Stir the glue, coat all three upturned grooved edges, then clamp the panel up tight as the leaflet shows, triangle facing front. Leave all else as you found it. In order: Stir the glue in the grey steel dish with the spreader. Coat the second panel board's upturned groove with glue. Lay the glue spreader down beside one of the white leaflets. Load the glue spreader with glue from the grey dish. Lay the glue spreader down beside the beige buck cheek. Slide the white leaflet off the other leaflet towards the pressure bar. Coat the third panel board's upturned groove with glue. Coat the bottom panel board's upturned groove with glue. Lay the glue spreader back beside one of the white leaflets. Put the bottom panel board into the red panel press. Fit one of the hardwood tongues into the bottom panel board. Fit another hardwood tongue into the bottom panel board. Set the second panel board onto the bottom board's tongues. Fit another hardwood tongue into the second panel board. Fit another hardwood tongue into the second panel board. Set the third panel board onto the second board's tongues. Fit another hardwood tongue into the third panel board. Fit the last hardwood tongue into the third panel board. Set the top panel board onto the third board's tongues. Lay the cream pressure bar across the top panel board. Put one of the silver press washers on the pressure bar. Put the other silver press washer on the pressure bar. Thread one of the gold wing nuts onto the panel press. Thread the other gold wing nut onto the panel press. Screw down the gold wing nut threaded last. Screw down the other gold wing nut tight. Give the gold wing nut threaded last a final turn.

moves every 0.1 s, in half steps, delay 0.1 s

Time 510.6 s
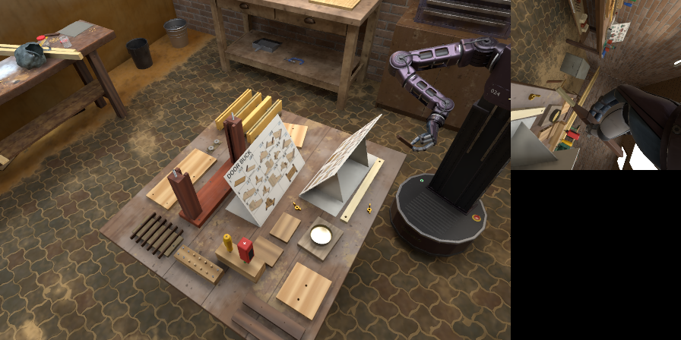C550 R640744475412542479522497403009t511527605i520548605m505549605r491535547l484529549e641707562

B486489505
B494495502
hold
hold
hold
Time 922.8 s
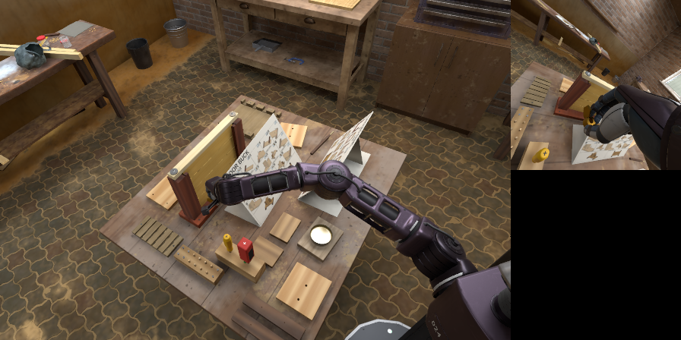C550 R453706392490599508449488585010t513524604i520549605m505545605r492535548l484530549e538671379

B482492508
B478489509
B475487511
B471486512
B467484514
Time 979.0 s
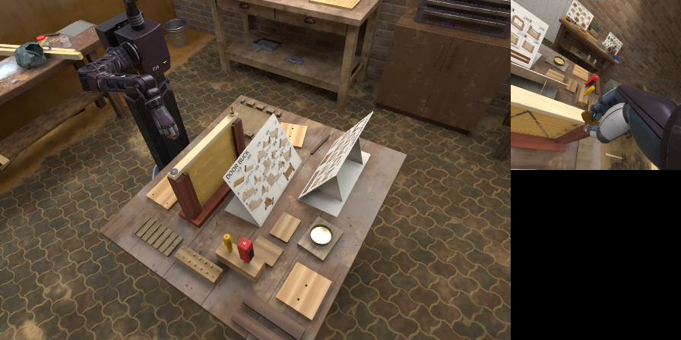C550 R407704461502600499558498419010t513525604i520547605m506549605r492533550l483531548e330668504

B509460515
B508463514
B507467512
B506472510
B505476509
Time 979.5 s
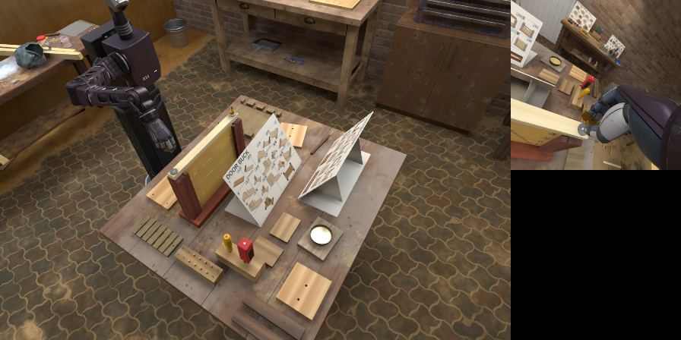C550 R407704447502600499562498422010t513525604i520547605m506549605r492533550l483531548e328668489

B504480507
B503484506
B502489504
B501494502
hold
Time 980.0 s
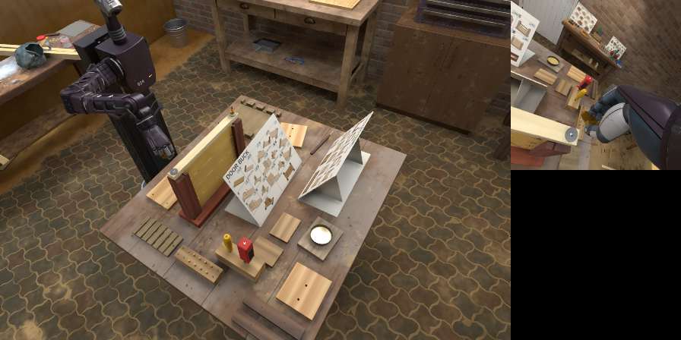C550 R407704440502600499564498423010t513525604i520547605m506549605r492533550l483531548e327668479

hold
hold
hold
hold
R494540500
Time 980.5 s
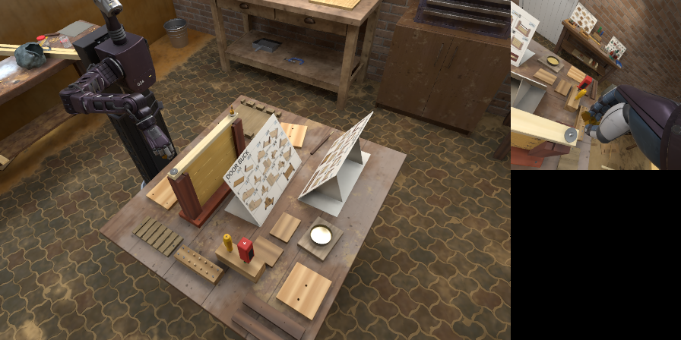C550 R407704440502600499564498423010t513525604i520547605m506549605r492533550l483531548e327668479

R492578501
R492586501500502500500
R494560502
R498528505
R500508504
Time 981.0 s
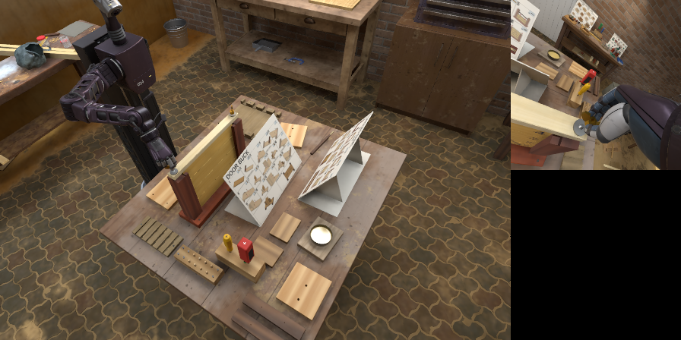C550 R406718439502600499563498423010t513525604i520547605m506549605r492533550l483531548e325674477

hold
hold
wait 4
R499502503
R500506504497500499500
R500508504
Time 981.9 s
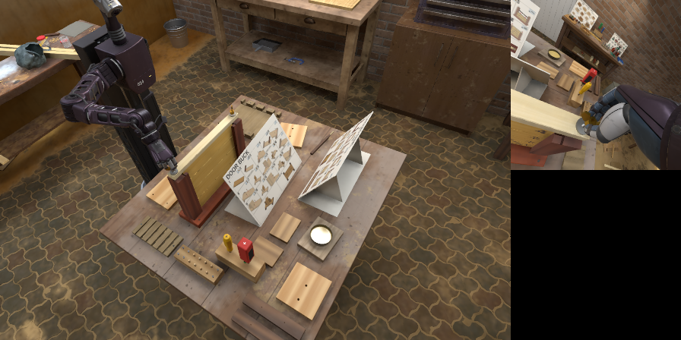C550 R406720439502600499563498423010t513525604i520547605m506549605r492533550l483531548e324675477

R500506504
R499506503
R501504502
R501504504
R500504504
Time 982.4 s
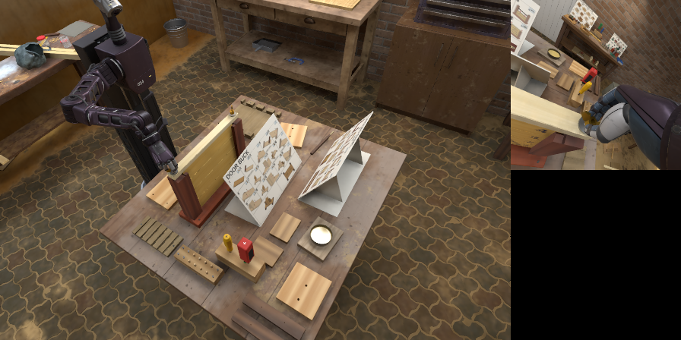C550 R406721439503600498563497423010t513525604i520547605m506549605r492533550l483531548e324676477

R499506503
R499506503
hold
hold
R499496503
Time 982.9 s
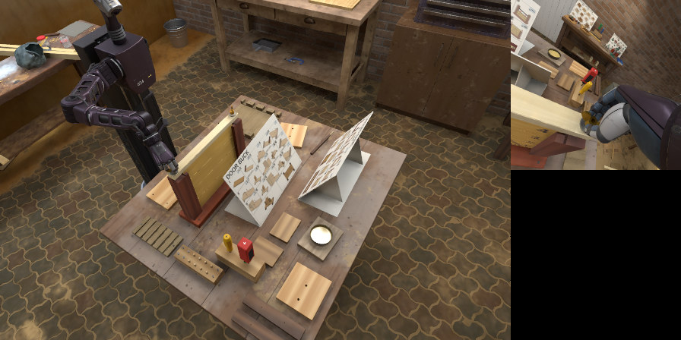C550 R406722440503600498563496423010t513525604i520547605m506549605r492533550l483531548e324676477

R499488503
Re501490502
R499490503
hold
hold
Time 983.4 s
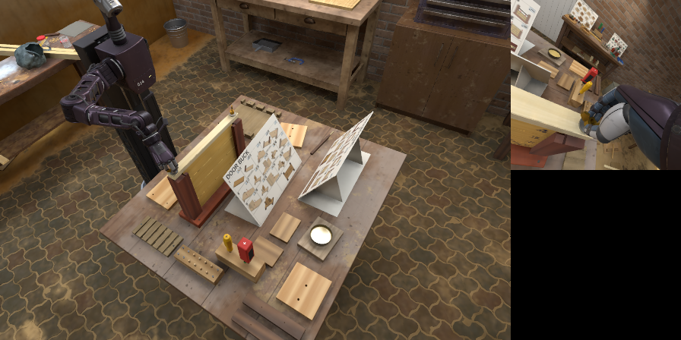C550 R406722440503600498563497423011t513525604i520547606m506549605r492533550l483531548e324675477

hold
hold
hold
R501502504
hold
hold
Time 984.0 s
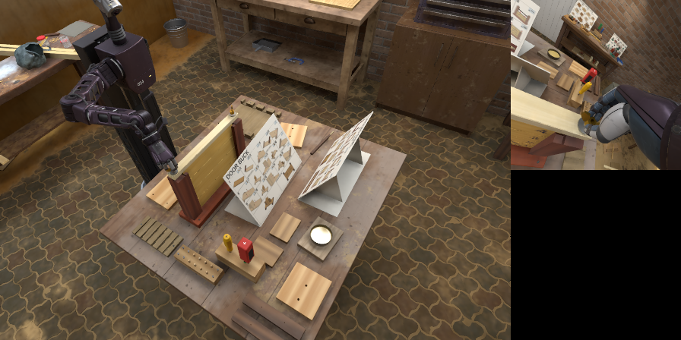C550 R406721440503600498563497423010t513525604i520547605m506549605r492533550l483531548e324675477

hold
R499480503
R499464503
R500454504
R500456504
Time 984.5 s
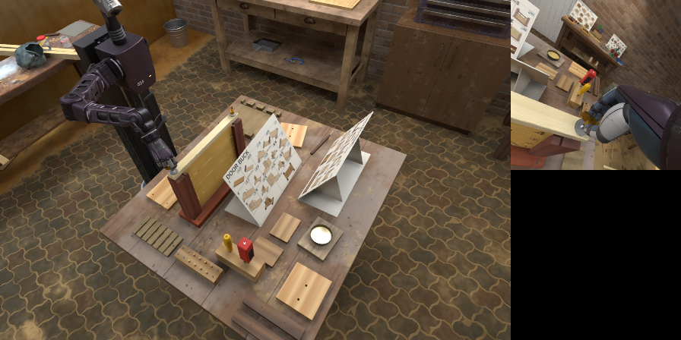C550 R406716440503600498563497423010t513525604i520547605m506549605r492533550l483531548e324673477

R500470504
R499486503
hold
hold
hold
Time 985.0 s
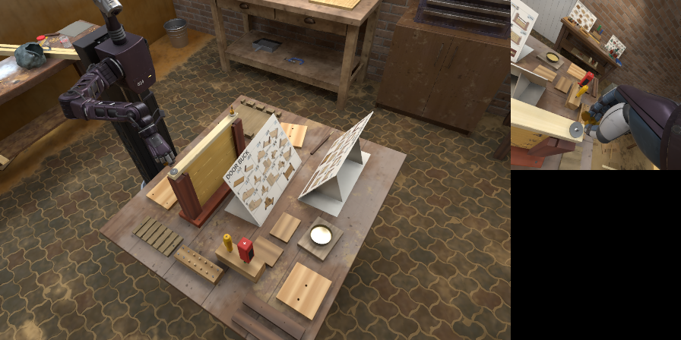C550 R406712440503600498563497423010t513525604i520547605m506549605r492533550l483531548e324672478

R500518504
R500536504
R499540503
R499530503498498501500
R499520503
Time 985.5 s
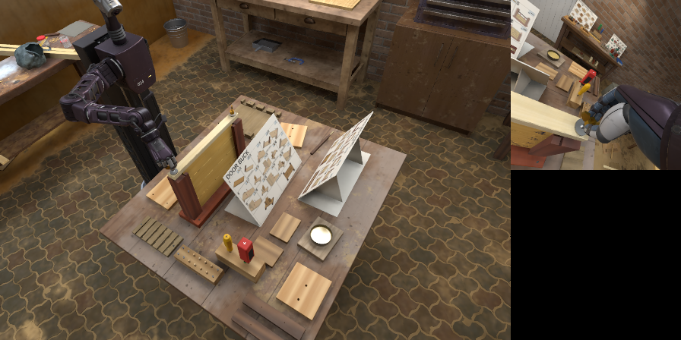C550 R406718439503600498563497423010t513525604i520547605m506549605r492533550l483531548e324674477

R500512504
R501506504
R501506504
R499506503
R499506503
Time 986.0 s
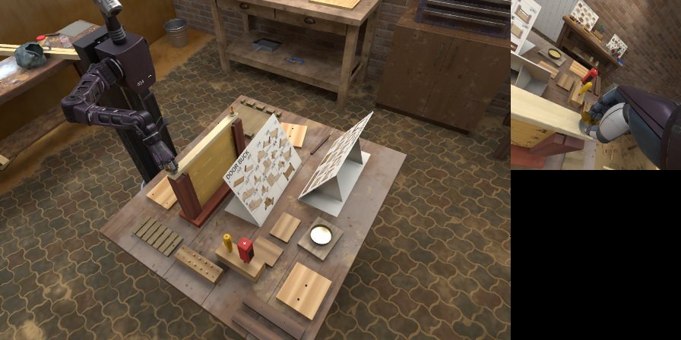C550 R406722440503600498564497423010t513525604i520547605m506549605r492533550l483531548e324676477

R499506503
R499508503
Re503494501
hold
hold
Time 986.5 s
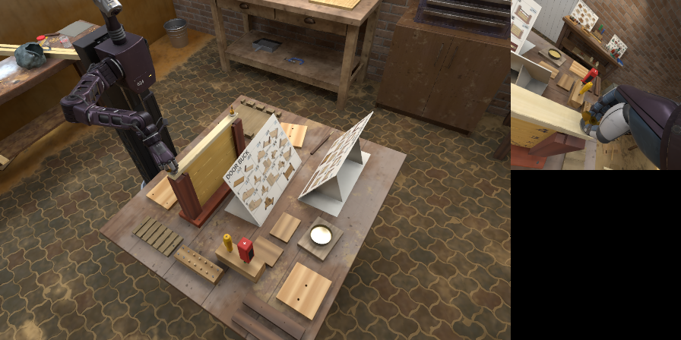C550 R406722440503600497564496423010t513525604i520547605m506549605r492533550l483531548e324675477

hold
R501498502
R501490502
hold
R499492503
hold
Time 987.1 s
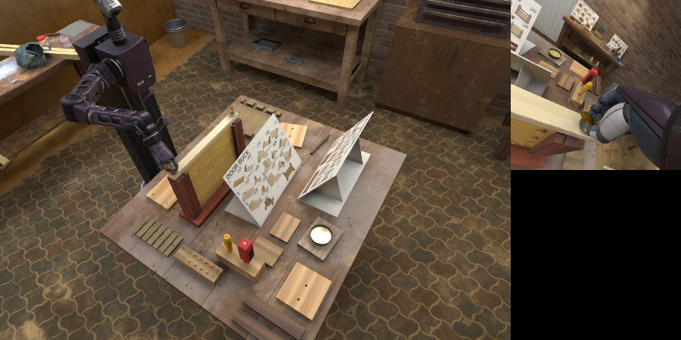C550 R406722440502600498564497423010t513525604i520547605m506549605r492533550l483531548e324675477

hold
Rt501508498i499496499m500497499l500499501
Rt500503500i500499500m500499500l500500501
Rt500499500i500501500m500501500l500501500
Rt500497500i500503500m500503500l500501499
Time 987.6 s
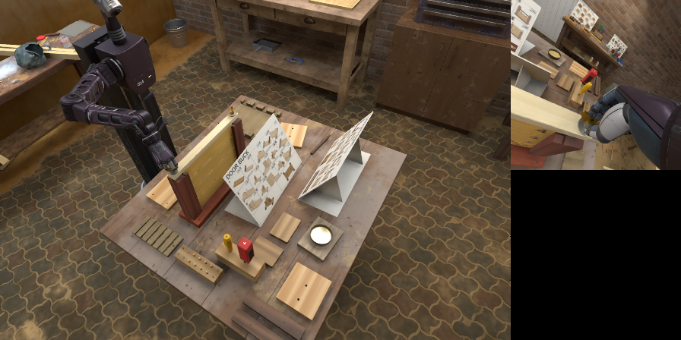C550 R406721440503600498564497423012t513524604i520547606m506549605r492533550l483530548e324675477

Rt500495500i500505500m500505500
Rt500483500i500521499m500518500r500500502l500500501
Rt500479500i500524500m500524500
Rt500485500i499521499r499501504l500501501
Rr499500503
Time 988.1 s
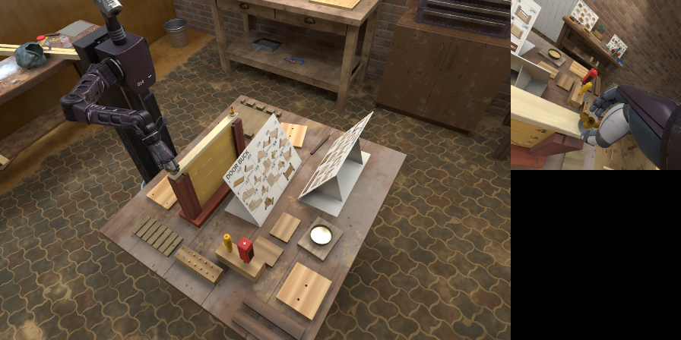C550 R406721440503600498564497423051t513506605i521569606m506570605r492533551l483531548e324675477

Rr500501503
Ri500501500r500500502l500501501
Rr500500502
hold
Rl500500501
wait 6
R499482503
